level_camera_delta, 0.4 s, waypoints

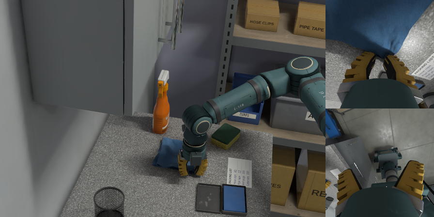R 714 810 1202, 0 100 0, 95 0 -31, 87. L 139 1040 1118, 0 100 0, 100 0 7, 20. Camera 1058, 3 59 81, 100 -5 0

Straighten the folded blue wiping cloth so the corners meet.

R500500500 L499483500510498501497
